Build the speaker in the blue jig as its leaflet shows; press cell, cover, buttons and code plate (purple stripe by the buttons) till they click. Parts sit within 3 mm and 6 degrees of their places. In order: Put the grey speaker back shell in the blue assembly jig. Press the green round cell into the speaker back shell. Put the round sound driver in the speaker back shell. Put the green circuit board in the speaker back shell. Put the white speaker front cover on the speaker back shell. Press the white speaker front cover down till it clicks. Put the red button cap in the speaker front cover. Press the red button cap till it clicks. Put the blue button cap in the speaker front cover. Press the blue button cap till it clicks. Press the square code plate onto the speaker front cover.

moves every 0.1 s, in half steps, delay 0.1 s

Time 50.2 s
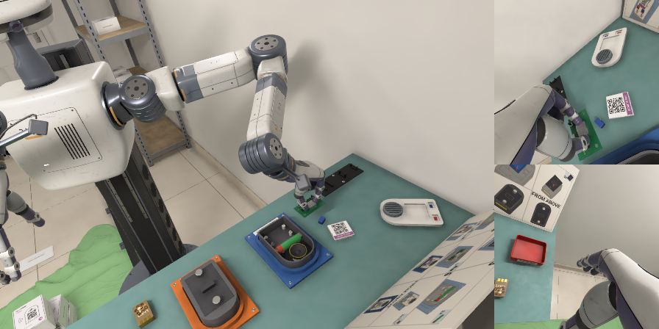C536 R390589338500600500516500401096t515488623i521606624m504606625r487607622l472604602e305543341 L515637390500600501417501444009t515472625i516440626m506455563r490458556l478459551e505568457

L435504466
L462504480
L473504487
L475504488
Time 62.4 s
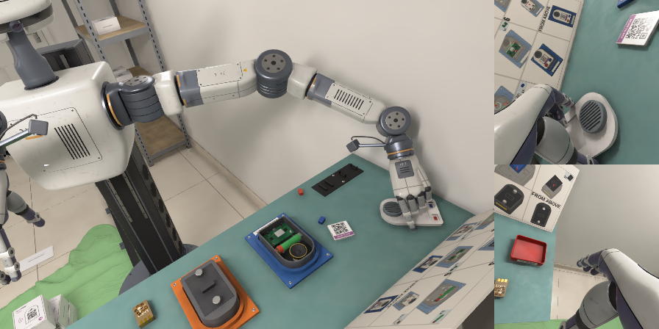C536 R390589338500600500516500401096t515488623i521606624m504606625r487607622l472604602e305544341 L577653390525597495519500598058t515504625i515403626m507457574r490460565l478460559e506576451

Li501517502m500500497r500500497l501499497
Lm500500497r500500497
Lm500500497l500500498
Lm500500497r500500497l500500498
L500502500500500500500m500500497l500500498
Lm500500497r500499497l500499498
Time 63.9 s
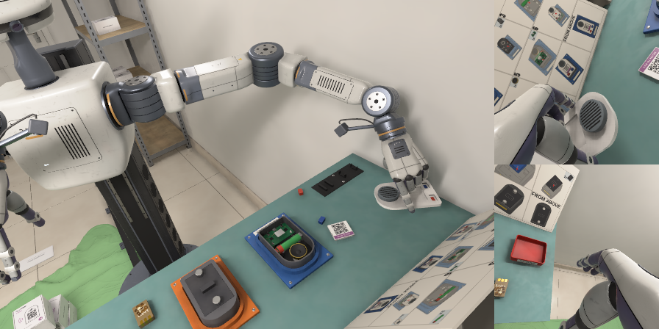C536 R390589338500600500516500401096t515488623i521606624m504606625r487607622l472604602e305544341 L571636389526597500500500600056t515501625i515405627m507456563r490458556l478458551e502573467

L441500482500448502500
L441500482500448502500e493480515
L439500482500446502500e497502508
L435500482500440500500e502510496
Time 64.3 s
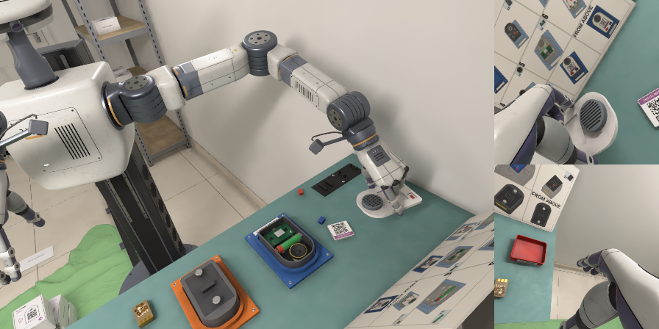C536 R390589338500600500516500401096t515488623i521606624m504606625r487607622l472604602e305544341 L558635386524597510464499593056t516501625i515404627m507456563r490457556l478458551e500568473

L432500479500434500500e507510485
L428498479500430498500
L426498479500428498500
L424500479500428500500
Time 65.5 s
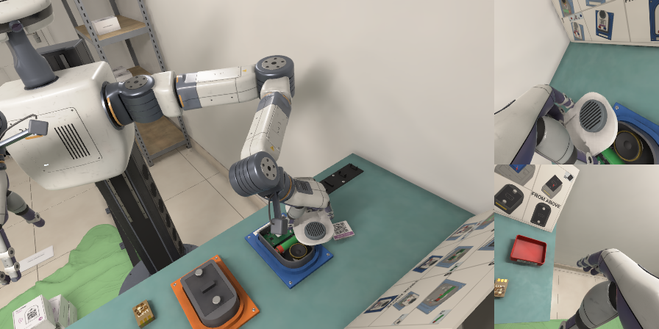C536 R390589338500600500516500401096t515488623i521606624m504606625r487607622l472604602e305544341 L514635375496597524402501480055t515501625i515404627m507456563r490457556l478458551e507576439

Re498500500 L457504490502460502500e497476447
Re498500500 L453508488500456500500e495470445
L461520490502462500500e492478453
L478534496502478500500e495492467
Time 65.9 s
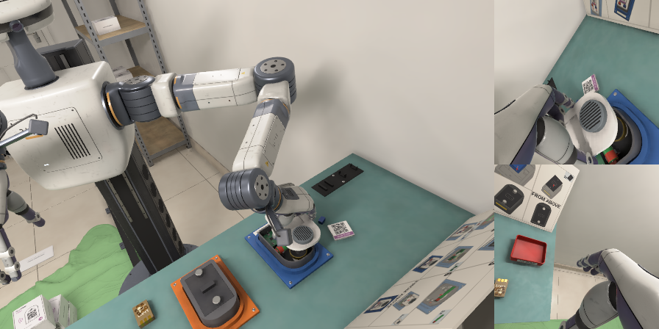C536 R390589338500600500516500401096t515488623i521606624m504606625r487607622l472604602e305543341 L504636373489597522412500453055t515501625i515404627m507456563r490457556l478458551e506573429

L494534499e497500486
hold
L500504500
hold
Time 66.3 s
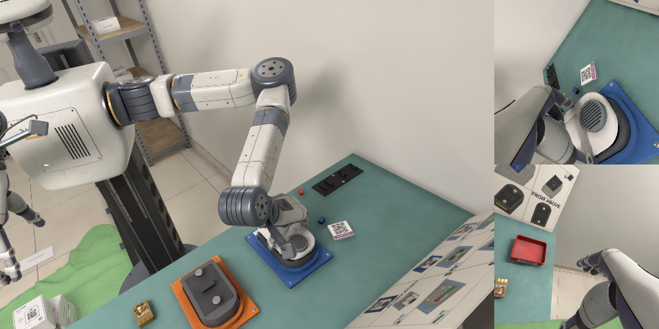C536 R390589338500600500516500401096t515488623i521606624m504606625r487607622l472604602e305544341 L502642372486597521417501444055t515501625i515404627m507456563r490457556l478458551e506572424

hold
hold
L500502500498500500500
L500506502498500498500
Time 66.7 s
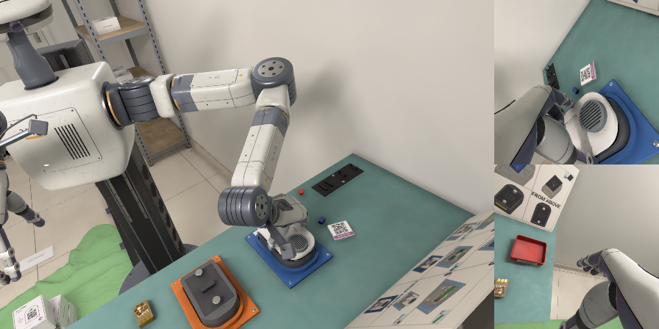C536 R390589338500600500516500401096t515488623i521606624m504606625r487607622l472604602e305544341 L502642372486597521417501444055t515501625i515404627m507456563r490457556l478458551e506572424

L500508502
L500508500t501483501i501518502
L500508498
L500508500
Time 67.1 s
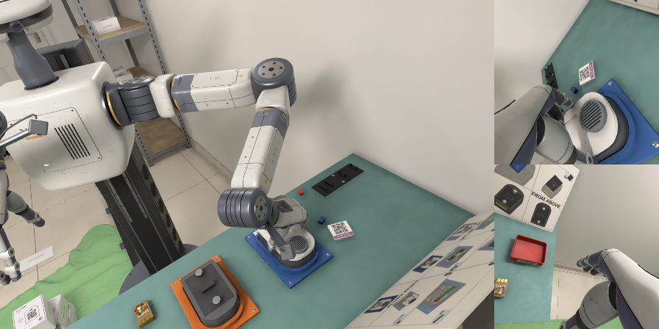C536 R390589338500600500516500401096t515488623i521606624m504606625r487607622l472604602e305544341 L501643372487597521417501444056t515501625i515405627m507456563r490457556l478458551e506572424

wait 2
Lt501487502i500512502
L500502500t500495501i500504501
Lt500501500i500499500
Lt500503500i500498500
hold
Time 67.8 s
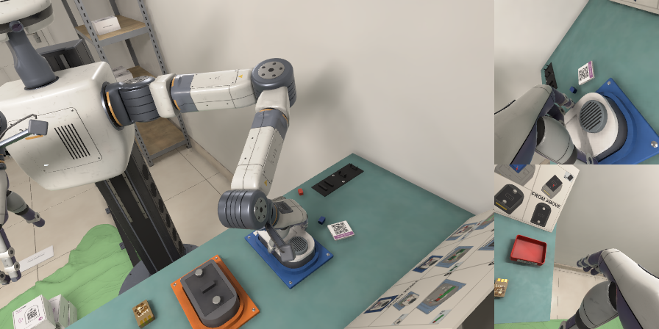C536 R390589338500600500516500401096t515488623i521606624m504606625r487607622l472604602e305544341 L501644372487597521417501444058t515503625i515403626m507456563r490457556l478458551e505572424

L500500500i500499500
L500496500
L500490500t500499500
L500484500
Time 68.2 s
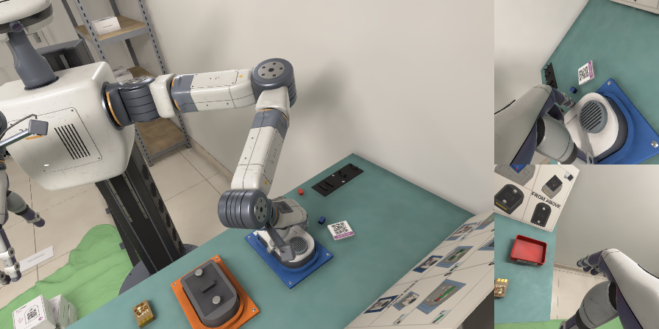C536 R390589338500600500516500401096t515488623i521606624m504606625r487607622l472604602e305544341 L501644372487597521417501444061t515505625i515402626m507456563r490457556l478458551e505572424

L504478504498502498500i500501500
L520482520489502493500t500503500i500499500m500501504r500501502l500501501
L540490540477500488500t500504499i500496499m500501507r500502506l501502505
L551500551471498483500t500504499i500495499m500502507r500501505l500501504
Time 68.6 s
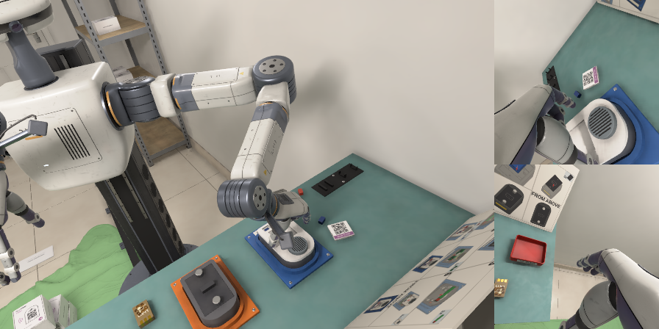C536 R390589337500600500516500401096t515488623i521606624m504606625r487607622l472604602e305544341 L504640374491598516416501445061t515505625i515402626m507456565r490458557l478459552e506572428

L551508551471500483500m500500506r500503505l501502504
L531514531483500488500i500498500m500500504r500502504l501502503
L513518511t500501500m500499503
L504520500r500500502l500500502
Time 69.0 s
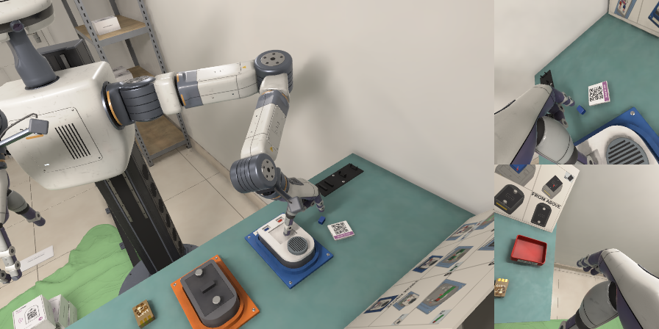C536 R390589338500600500516500401096t515488623i521606624m504606625r487607622l472604602e305544341 L513642382500600500417500445066t514508624i515399625m507457573r490461563l479461557e506575446

L506522501500500500500r500500502
L506522505t502500500r500499502l500500501
L504524504l500500501
Lt503497501
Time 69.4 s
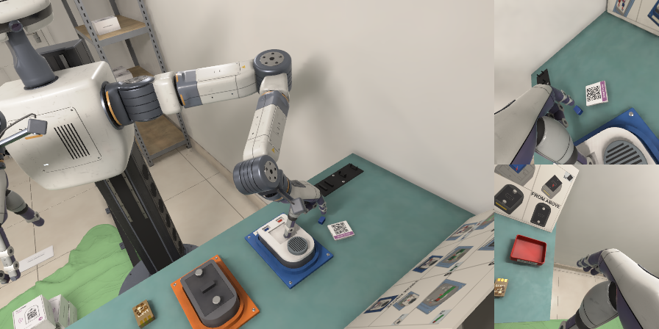C536 R390589338500600500516500401096t515488623i521606624m504606625r487607622l472604602e305544341 L514644382499600498417498444071t513513623i515398625m507456574r490460566l479461559e506575447

Lt503495502
Lt503493502
hold
Lt504492503
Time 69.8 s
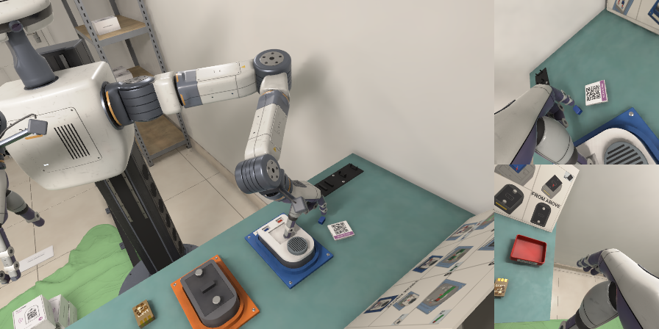C536 R390589338500600500516500401096t515488623i521606624m504606625r487607622l472604602e305544341 L514644382498600497417497445072t513514622i515398624m507456574r490460566l478461559e506575448

Lt504491503
Lt504490503
Lt504490503
L498510498t504489503
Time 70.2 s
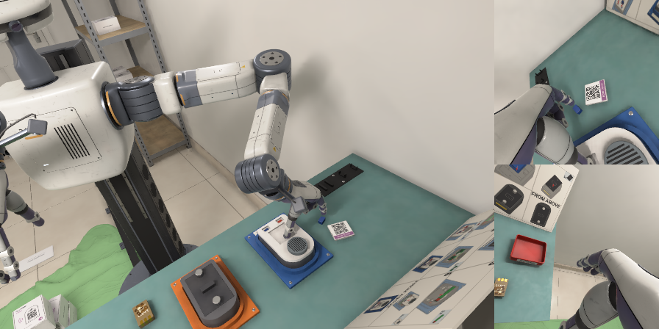C536 R390589338500600500516500401096t515488623i521606624m504606625r487607622l472604602e305544341 L514644382498600497417497445071t514513623i515398624m507456574r490460566l478461559e506575448

L494496495t505489503
L496500496t504489503
L502514498t504491502
L506524503
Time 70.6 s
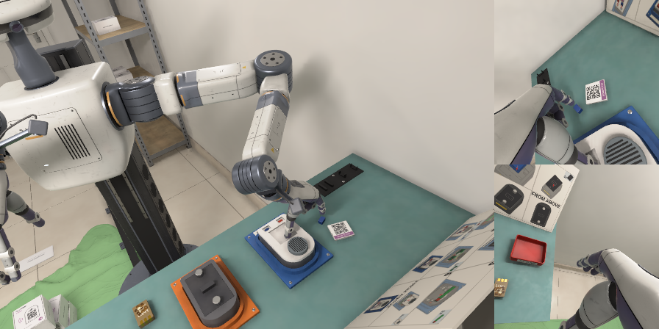C536 R390589338500600500516500401096t515488623i521606624m504606625r487607622l472604602e305544341 L513643382499600499417498445066t515508624i515398624m507456574r490460566l478461559e506575447

L506530505t504493502
L506530503
hold
Lt504491502
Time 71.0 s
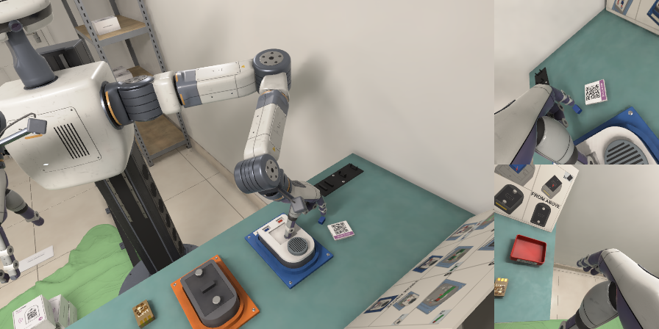C536 R390589338500600500516500401096t515488623i521606624m504606625r487607622l472604602e305544341 L514644382498600497417496445069t515511623i515398624m507456574r490460566l478461559e506575448

hold
hold
L502488500t502486503i500509501
L501456508509502493500t501483502i500515501
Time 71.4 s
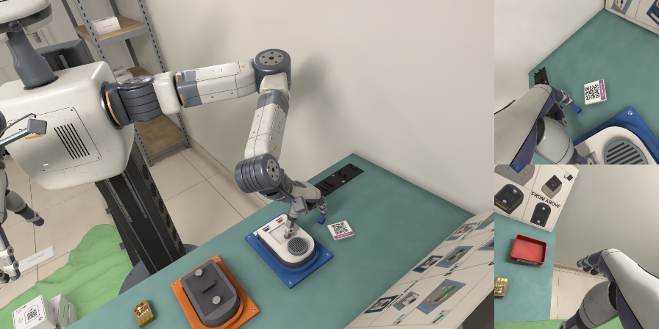C536 R390589338500600500516500401096t515488623i521606624m504606625r487607622l472604602e305544341 L513644382497600497417496445069t515511623i515398625m507456574r490460566l478461559e506575448

L502442540507510493500i500514501
L500452584502518496500t498493499i500511500e476518604
L499472614500524498500t499493499i500511500
L500492625500528500500t499491499i500510499
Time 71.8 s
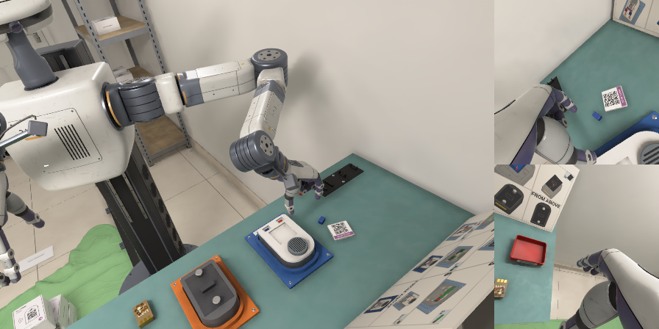C536 R390589337500600500516500401096t515488623i521606624m504606625r487607622l472604602e305544341 L514634393500600500412499452043t515494625i515415626m507456574r490460566l478461559e504576459

L504504625502528500500t500490500i500511500
L503512615500526500500t500489500i500505500e406512642
L500536582500518498500i500504500
L498562546500510498500t501497499i501506499
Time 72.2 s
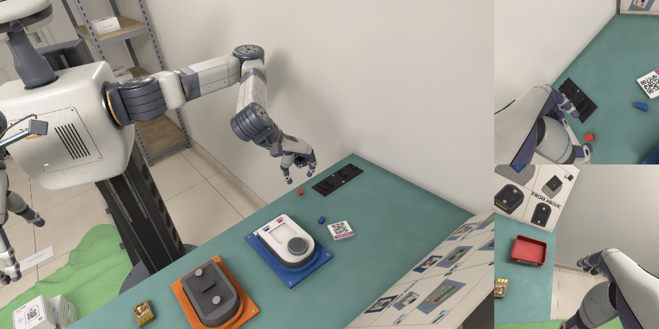C536 R390589338500600500516500401096t515488623i521606624m504606625r487607622l472604602e305543341 L515636418500600500405500470026t515482625i515426626m507456574r490460566l478461559e489580491

L500566516t500498500i500502500
L502554502t501495499i501506499r500500499
L502530498t500499500i500498500r499500500
Lr500500501
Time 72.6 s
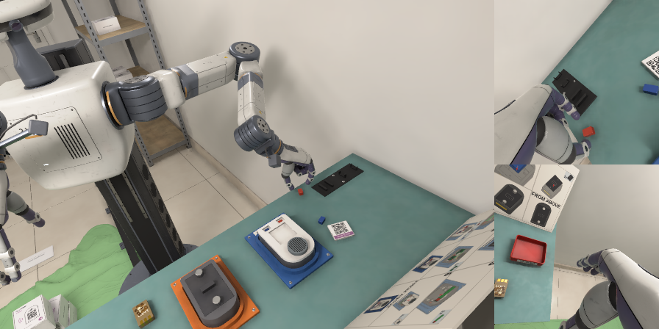C536 R390589337500600500516500401096t515488623i521606624m504606625r487607622l472604602e305543341 L515648421500600500404500472019t515477624i516431625m507456574r490460566l478461559e485579495

Lr500500501
hold
L500500500
L500502500500506500500t500496500i500503500
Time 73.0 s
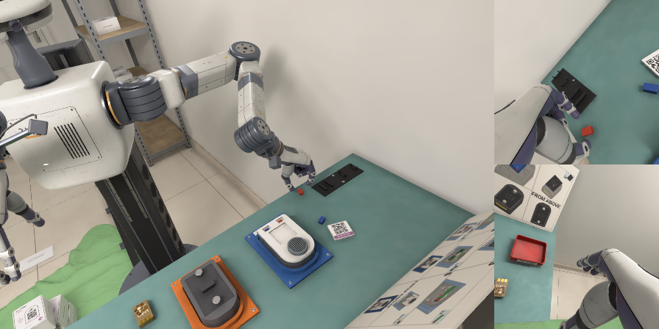C536 R390589338500600500516500401096t515488623i521606624m504606625r487607622l472604602e305543341 L515648421500600500404500472021t515479624i515428625m507456574r490460566l478461559e485579495

L500508500500518500500e486502517
L500514500500520500500t500496500e486502517
L500522500500514500500t500497500i500503500e493502509
L500520500e500500502
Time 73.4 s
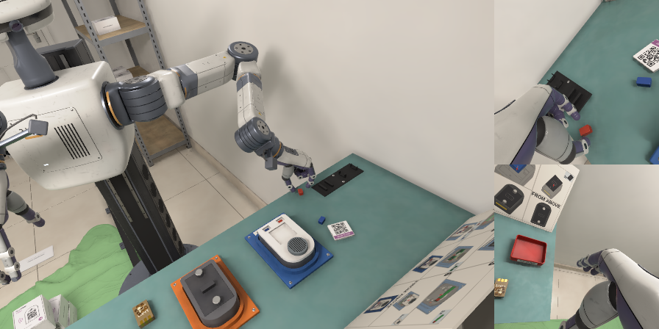C536 R390589338500600500516500401096t515488623i521606624m504606625r487607622l472604602e305543341 L515650421500600500402500482016t515475624i516430625m507456574r490460566l478461559e484579497

L500512500t500501500i500499500e502498500
Lt500496499i500504499r500500499
Lt499499500i499502500
Lt500494499i500506499
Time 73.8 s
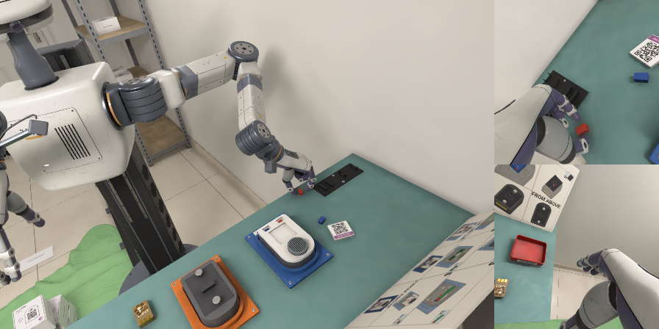C536 R390589338500600500516500401096t515488623i521606624m504606625r487607622l472604602e305544341 L515652421500600500401500484013t515472624i516433625m507456574r490460566l478461559e484579497

Lt501488497i502511497m500500497r500500497l501499498
Lt500498501i500502501m500500501r500500501l501500500
Lt499500502i499499502r500500501l500500501
Lt499506502i499494502
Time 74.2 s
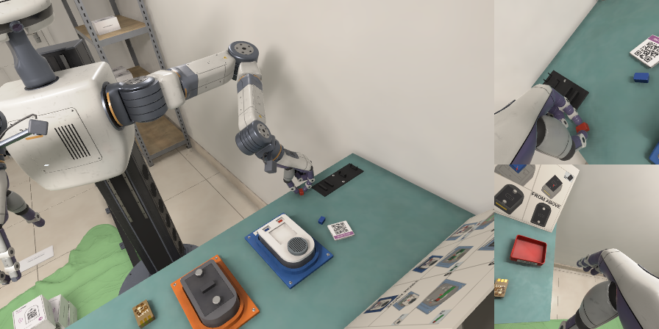C536 R390589338500600500516500401096t515488623i521606624m504606625r487607622l472604602e305544341 L515652421500600500401500484003t516466623i516439624m507457573r490460565l479461559e484579497

Lt500494498i500506498m500500499r500500499l500500499
Lt500498500i500502500m500500499r500500499l500500499
Lt500495500i500504500m499500500r500500501l501500500
Lt500502501i500497501r500500501l500500501
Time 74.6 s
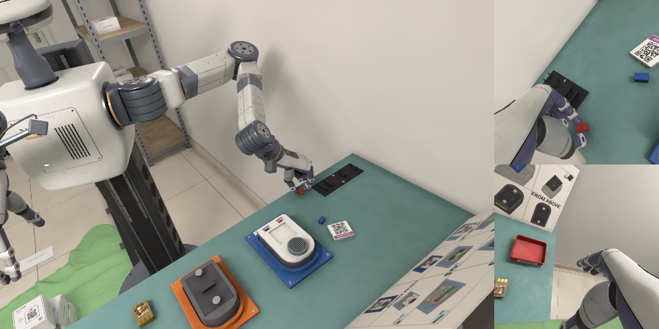C536 R390589338500600500516500401096t515488623i521606624m504606625r487607622l472604602e305544341 L515652421500600500401500484003t515466624i516439625m507456573r490460565l479461559e484579497

Lt501495499i501505499m499500500r500499500l501500500
Lt501489496i502511496m500500497r500500497l500500498
Lt501486495i502514495l501500497
Lm501500497r500500497
Lt501488496m500500497r500500497l501499497
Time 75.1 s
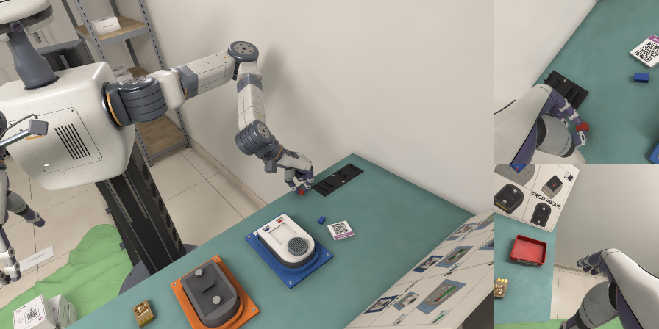C536 R390589338500600500516500401096t515488623i521606624m504606625r487607622l472604602e305544341 L515652421500600500401500484000t515463624i516441625m506456572r490460564l479461558e484579497

Lm500500497r500500497
Lm500500497r500500497l500500498
Lm500500497r500500497l500500498
hold
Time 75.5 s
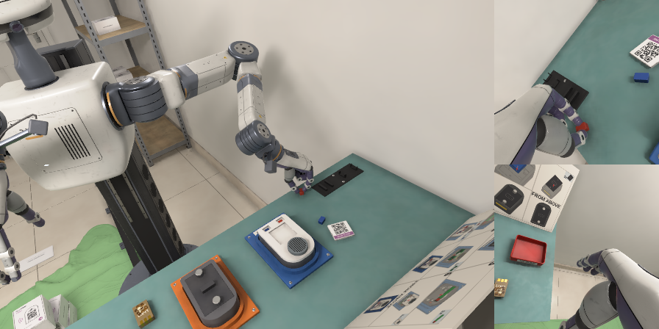C536 R390589338500600500516500401096t515488623i521606624m504606625r487607622l472604602e305544341 L515652421500600500401500484000t515463624i516441625m506456568r490460560l479461554e484579497

L500474500m500500497r500499497l500499498
L500436498
L493414489500512500500m500500497
L485414472500528500500m500499498r499499499l500499499e487496515
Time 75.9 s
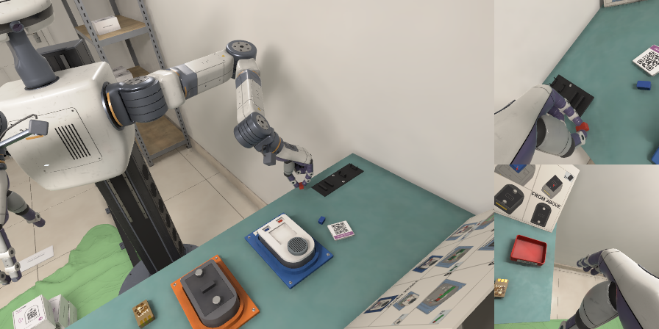C536 R390589338500600500516500401096t515488623i521606624m504606625r487607622l472604602e305544341 L515644421500600500401500484000t515463624i516441625m506456565r490459557l479460552e483578498

L476440452500546500500
L468474435500562502500
L465498426500570500500m500500499r500499499l500499499
L463500422500574500500e515494487
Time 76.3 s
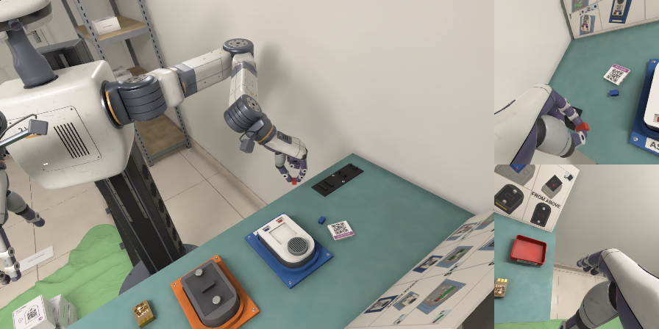C536 R390589338500600500516500401096t515488623i521606624m504606625r487607622l472604602e305543341 L509634411500600500402500520000t515463624i516441625m506455563r490458557l478459551e482577499

L463500424498574500500e516496481
L463500426498572500500e520494476
L466502431498566500500e522494476
L470506437500560502500
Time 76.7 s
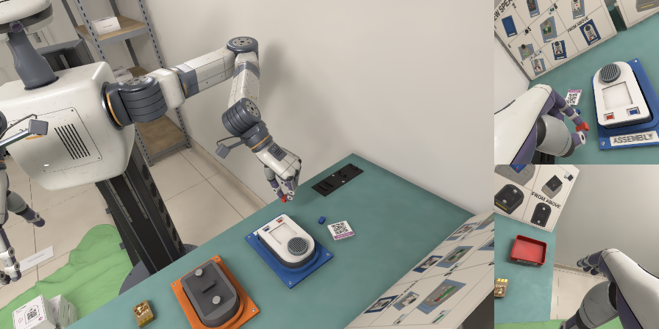C536 R390589338500600500516500401096t515488623i521606624m504606625r487607622l472604602e305544341 L502634395501600500424500565000t515463624i516441625m507455562r490458556l478458551e486575495

L478518456500542502500
L488534479498520500500
L496532496498506500500
hold
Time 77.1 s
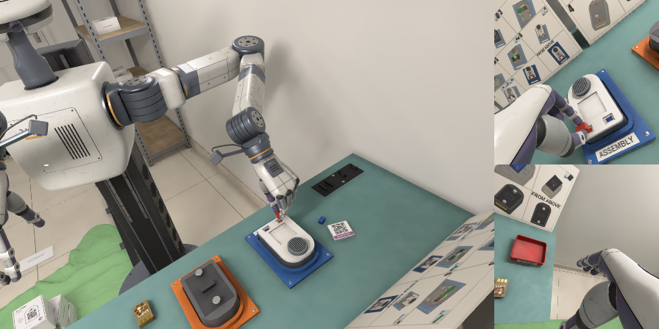C536 R390589338500600500516500401096t515488623i521606624m504606625r487607622l472604602e305544341 L498638387500600500443500582000t515463624i516441625m507455562r490458556l478458551e490574490

hold
L500500500
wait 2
L500504498500502502500
L500506498
